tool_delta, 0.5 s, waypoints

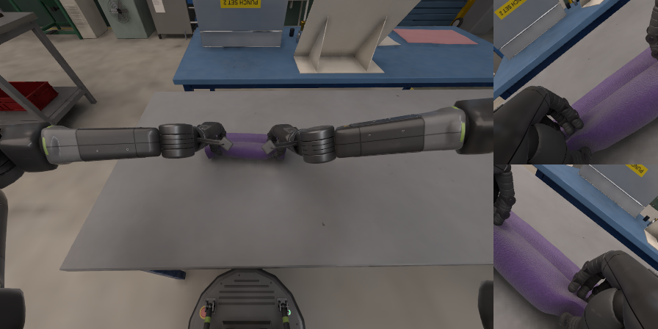R 88 443 393, -15 97 18, -19 -21 96, 27, tips 16 26 124, 21 68 125, 4 68 125, -13 64 122, -28 66 109. L -87 442 403, 15 97 18, -19 21 -96, 24, tips 15 -28 125, 21 -67 125, 4 -67 125, -12 -63 122, -28 -64 109. Base. Head 0 46. Camera 482, 0 80 60, 100 0 0

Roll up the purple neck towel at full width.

R500501499509502502484t501512497i500494499m500497500r500499500l500500500 L500499500491502499493t500493498i500503499m500501500r500500500l500499500 B500500500
